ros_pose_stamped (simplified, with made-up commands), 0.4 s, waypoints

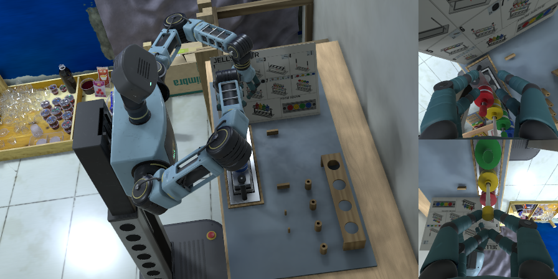R 329 162 314, 0 38 -92, -100 1 0, 13, tips 18 -15 130, 19 15 131, -19 6 127, -19 -6 127. L 386 283 239, 0 0 -100, 86 -51 0, 29, tips 19 23 131, 19 -23 131, -19 -22 131, -19 23 131. Base. Camera 335 -988 1601, -6 62 -79, 99 -8 -14
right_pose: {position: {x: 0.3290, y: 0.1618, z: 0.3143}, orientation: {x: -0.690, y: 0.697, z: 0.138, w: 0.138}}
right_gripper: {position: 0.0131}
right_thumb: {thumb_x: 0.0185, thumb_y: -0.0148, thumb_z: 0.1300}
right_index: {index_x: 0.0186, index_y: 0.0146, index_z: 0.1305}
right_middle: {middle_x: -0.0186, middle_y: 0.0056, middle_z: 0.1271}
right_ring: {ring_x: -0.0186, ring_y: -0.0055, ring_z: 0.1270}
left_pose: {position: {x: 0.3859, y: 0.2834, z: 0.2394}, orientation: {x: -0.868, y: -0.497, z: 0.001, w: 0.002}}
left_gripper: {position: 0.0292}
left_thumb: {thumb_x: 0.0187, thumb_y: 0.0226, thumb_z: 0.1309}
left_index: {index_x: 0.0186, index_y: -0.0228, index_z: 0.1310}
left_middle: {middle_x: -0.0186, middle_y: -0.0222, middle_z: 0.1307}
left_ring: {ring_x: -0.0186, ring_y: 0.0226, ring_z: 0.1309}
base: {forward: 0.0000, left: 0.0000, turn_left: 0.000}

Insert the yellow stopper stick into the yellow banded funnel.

right_pose: {position: {x: 0.3281, y: 0.1597, z: 0.2860}, orientation: {x: -0.692, y: 0.697, z: 0.132, w: 0.137}}
right_gripper: {position: 0.0000}
right_thumb: {thumb_x: 0.0185, thumb_y: -0.0007, thumb_z: 0.1242}
right_index: {index_x: 0.0186, index_y: -0.0081, index_z: 0.1196}
right_middle: {middle_x: -0.0186, middle_y: -0.0064, middle_z: 0.1205}
right_ring: {ring_x: -0.0186, ring_y: 0.0071, ring_z: 0.1201}
left_pose: {position: {x: 0.3858, y: 0.2835, z: 0.2394}, orientation: {x: -0.868, y: -0.497, z: 0.001, w: 0.002}}
left_gripper: {position: 0.0293}
left_thumb: {thumb_x: 0.0186, thumb_y: 0.0232, thumb_z: 0.1308}
left_index: {index_x: 0.0186, index_y: -0.0226, index_z: 0.1310}
left_middle: {middle_x: -0.0186, middle_y: -0.0224, middle_z: 0.1307}
left_ring: {ring_x: -0.0186, ring_y: 0.0225, ring_z: 0.1309}
